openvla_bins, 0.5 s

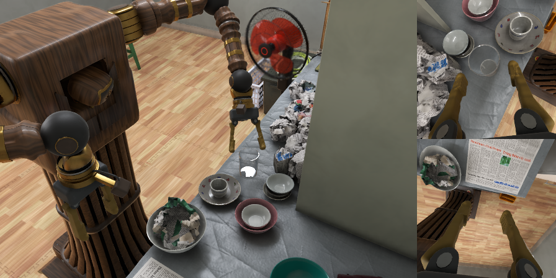R -218 155 706, 4 78 62, -58 53 -62, 60. L 122 25 1151, 9 100 -1, -99 9 -7, 82. Camera 829, -4 -78 -63

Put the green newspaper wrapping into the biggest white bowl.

128 128 128 128 128 128 153 124 77 103 186 122 129 210
